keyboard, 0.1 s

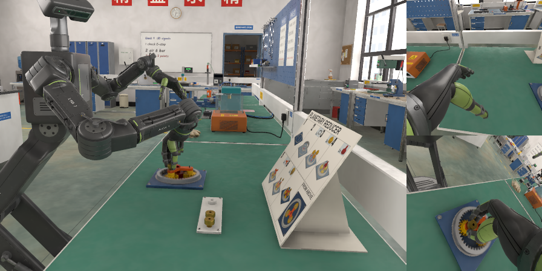R -104 332 1127, 0 100 0, -47 0 88, 23, tips 15 27 124, 24 65 125, 6 65 125, -9 40 65, -21 39 60. L -140 146 1599, 18 84 -52, -95 1 -32, 96, tips 15 12 123, 21 -106 124, 4 -106 125, -13 -107 122, -28 -104 102. Base. Camera 399, 0 20 98, 100 -2 0

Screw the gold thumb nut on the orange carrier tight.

R> w1 q6 x5 index 0 -2 0 middle 0 -3 0
